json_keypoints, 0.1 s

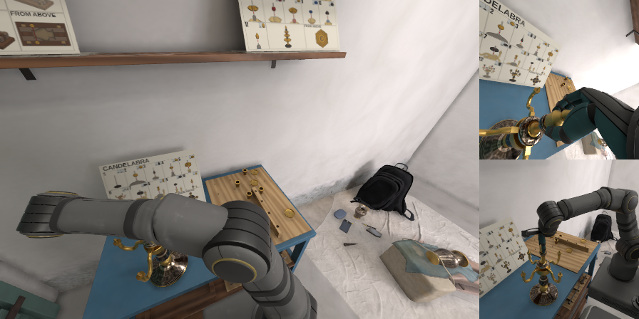R 366 292 287, 0 0 -100, 68 -73 0, 22, tips 12 22 104, 20 57 105, 5 56 105. Base. Camera 21 129 706, 76 -29 -59, -36 -93 0
{"arm": {"points": [365.9, 291.7, 407.2, 351.8, 307.3, 287.2, 380.5, 276.4, 287.2], "thumb": [12.3, 21.7, 104.4], "index": [19.6, 56.6, 104.9], "middle": [5.4, 56.4, 104.8]}, "base": [0.0, 0.0, 0.000]}

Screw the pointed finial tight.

{"arm": {"points": [366.8, 291.2, 407.8, 357.7, 300.9, 287.8, 376.5, 281.6, 287.8], "thumb": [13.3, 27.7, 103.4], "index": [19.6, 54.5, 105.0], "middle": [5.3, 53.6, 104.1]}, "base": [0.0, 0.1, 0.000]}
